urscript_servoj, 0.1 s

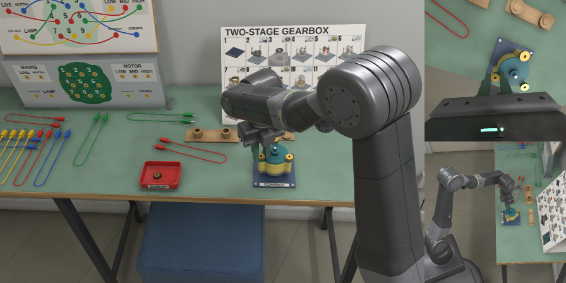R joints -17 34 83 0 63 -166, 555 81 89, 0 0 -100, 5 -100 0, 19. Torso joints 405. Base. Camera -88 352 861, 68 -15 -71, -29 -95 -8
servoj([-0.2937, 0.5895, 1.4504, -0.0037, 1.1009, -2.8933])
rq_move(212)
set_torso([0.405])
set_base([0.000, 0.000, 0.0000])

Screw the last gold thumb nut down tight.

servoj([-0.2933, 0.5903, 1.4490, -0.0026, 1.1020, -2.8935])
rq_move(254)
